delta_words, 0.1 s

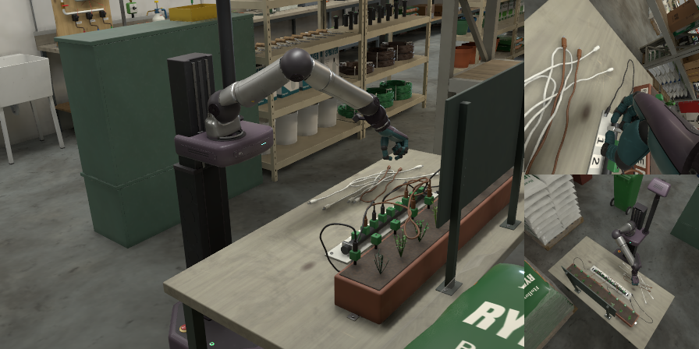R 434 723 1829, 3 94 -33, 86 14 49, 6, tips 18 31 106, 18 62 108, 6 43 74, -10 40 66, -22 39 60. Base. Camera 845, -2 38 93, 100 6 0

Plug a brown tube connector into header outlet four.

R left 2 down 1 away 21 tipaway 8 cw 5 tipleft 9t500500500m500500500r500500500l500500500 B500500500
